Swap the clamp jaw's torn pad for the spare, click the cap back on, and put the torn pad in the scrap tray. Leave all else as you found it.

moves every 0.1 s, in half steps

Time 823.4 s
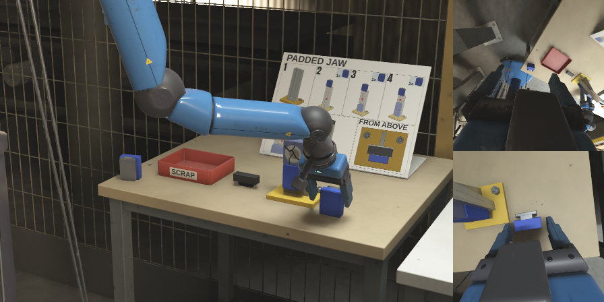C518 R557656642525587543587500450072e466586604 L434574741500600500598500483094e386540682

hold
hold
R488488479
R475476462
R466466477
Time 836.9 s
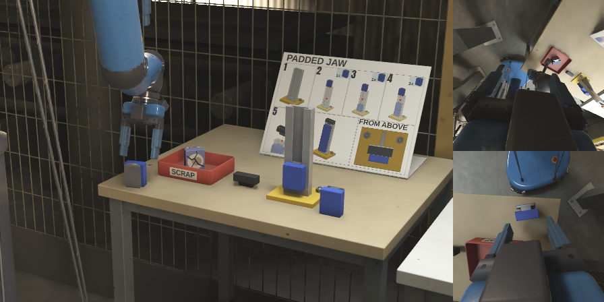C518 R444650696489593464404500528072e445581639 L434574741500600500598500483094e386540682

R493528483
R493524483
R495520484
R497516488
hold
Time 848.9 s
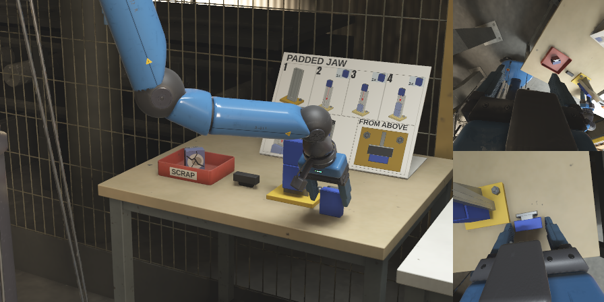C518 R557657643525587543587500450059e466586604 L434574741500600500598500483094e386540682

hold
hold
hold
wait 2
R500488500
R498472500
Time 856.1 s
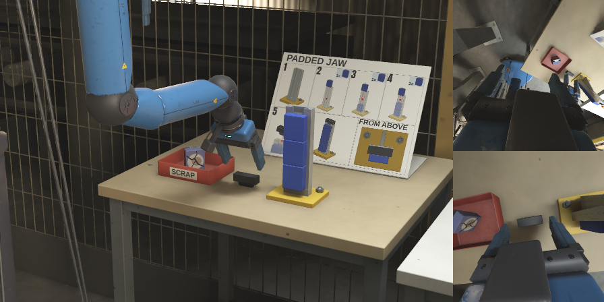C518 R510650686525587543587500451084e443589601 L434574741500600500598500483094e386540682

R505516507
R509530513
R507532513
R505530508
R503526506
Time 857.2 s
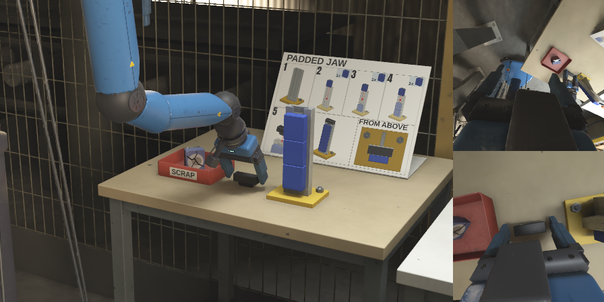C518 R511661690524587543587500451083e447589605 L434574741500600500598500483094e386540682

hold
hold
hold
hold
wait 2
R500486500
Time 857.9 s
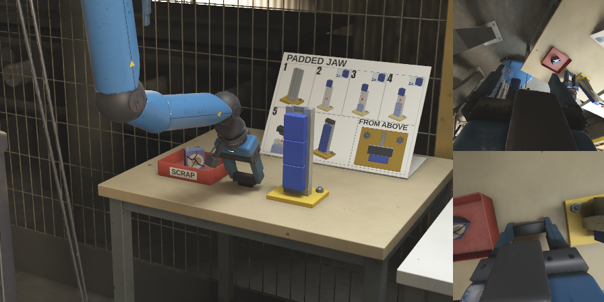C518 R512661690524587543587500451063e447589605 L434574741500600500598500483094e386540682

R500470500
R502444498
R504418496
R507404493
R509400491
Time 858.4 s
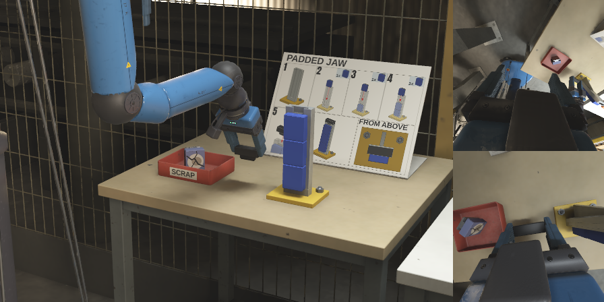C518 R512643689525587543587500451063e445589603 L434574741500600500598500483094e386540682

R511398491
R515398491
R517400489
R521402486
R534408477
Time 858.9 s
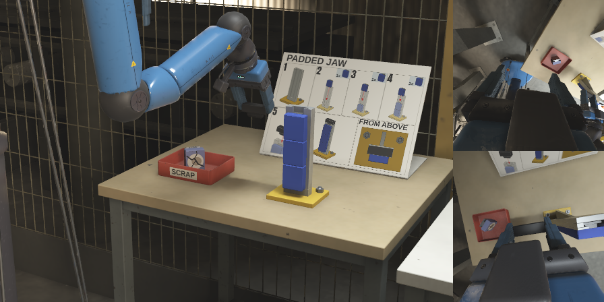C518 R517615686525587543587500451063e448589606 L434574741500600500598500483094e386540682

R547416468
R564434459
R574454454
R579476451
R572496454
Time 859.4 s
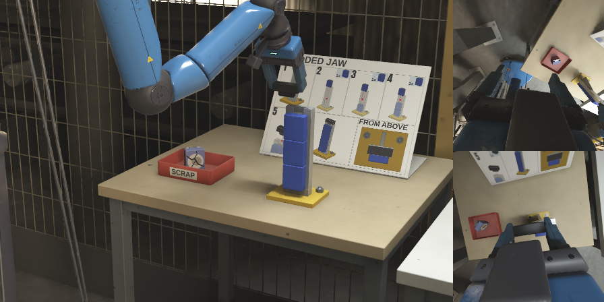C518 R536600673524587544587500451063e460587611 L434574741500600500598500483094e386540682

R549512468
R524522484
R508516495
hold
hold
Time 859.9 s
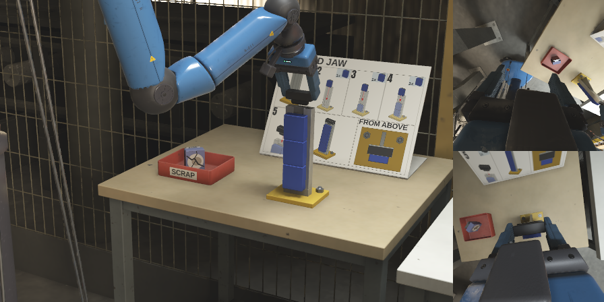C518 R541603670524587543587500451063e463586611 L434574741500600500598500483094e386540682

hold
R500504500
R500510498
R500514498
R498514500
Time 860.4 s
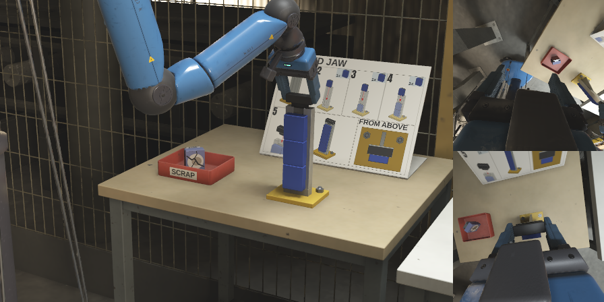C518 R541606670524587543587500451063e462586610 L434574741500600500598500483094e386540682

R498508500
hold
hold
R500506500
R500514500
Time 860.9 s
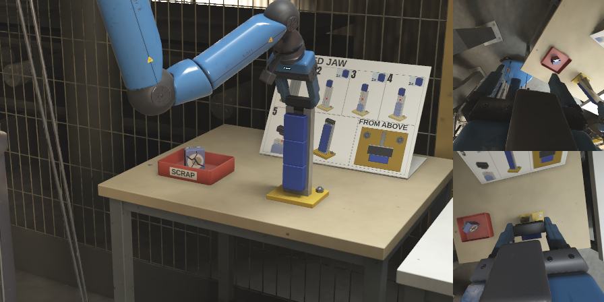C518 R541607670525587543587500451063e462587610 L434574741500600500598500483094e386540682

R500520500
R498524498
R500518500
R500510500
R498502500
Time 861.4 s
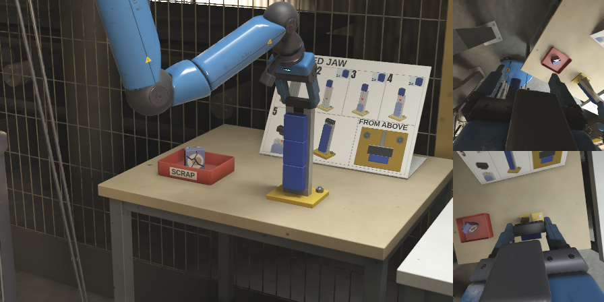C518 R541608670525586544587500451063e461587610 L434574741500600500598500483094e386540682

R498496500
R498494500
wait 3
R498498500500500500500
hold
hold
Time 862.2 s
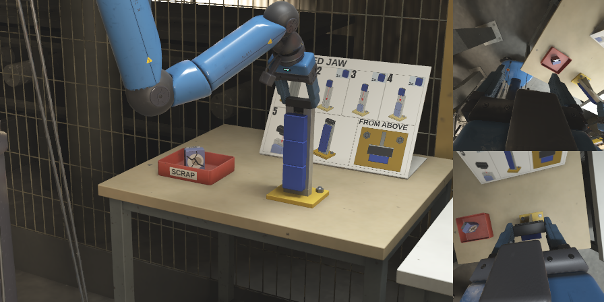C518 R541608670525586544587500451063e461587610 L434574741500600500598500483094e386540682

L498500500
hold
hold
hold
hold
R498498500500500500521
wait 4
R500500500
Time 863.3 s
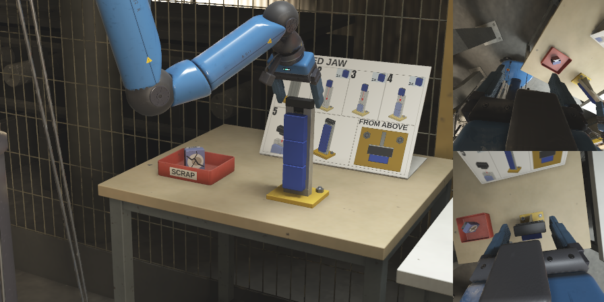C518 R541607670525586544587500451084e461587610 L434574741500600500598500483094e386540682

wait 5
R500500498
hold
hold
R500496498
R496484496
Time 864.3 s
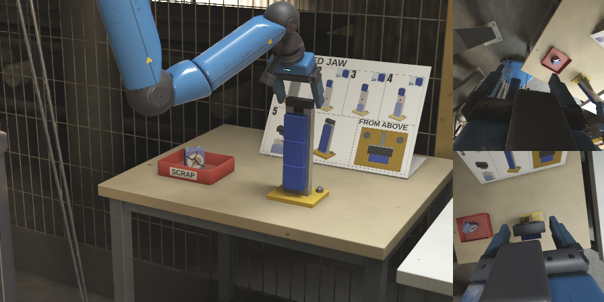C518 R541608670525587544587500450084e461587610 L434574741500600500598500483094e386540682

R493474491
R493472489
R493474489
R491470485
R486468475
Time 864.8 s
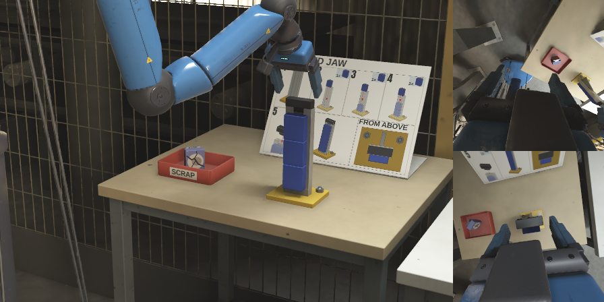C518 R539600667525586544587500451084e461587610 L434574741500600500598500483094e386540682

R479458464
R476448458
R479454462
R484468473
R491484487
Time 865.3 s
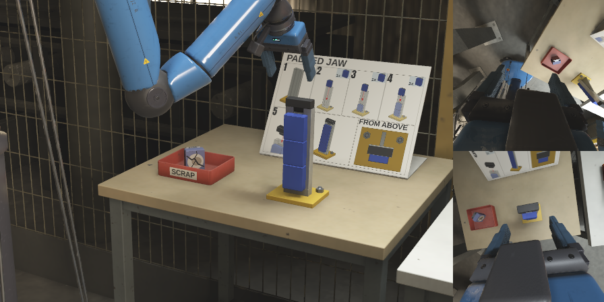C518 R534589657525586544587500451084e461587608 L434574741500600500598500483094e386540682

hold
hold
hold
hold
hold
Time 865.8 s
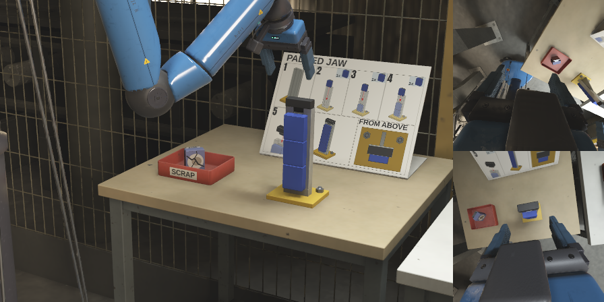C518 R534588657525587544587500451084e461587608 L434574741500600500598500483094e386540682

hold
hold
hold
hold
hold
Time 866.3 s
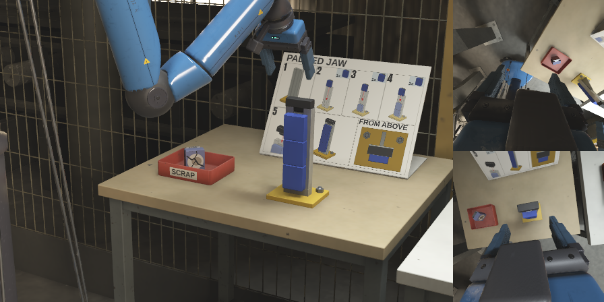C518 R534588657525587544587500451084e461587608 L434574741500600500598500483094e386540682

hold
hold
hold
hold
hold
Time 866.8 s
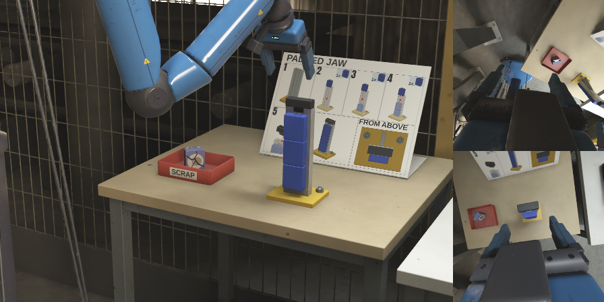C518 R534588657525586544587500451084e461587608 L434574741500600500598500483094e386540682

done
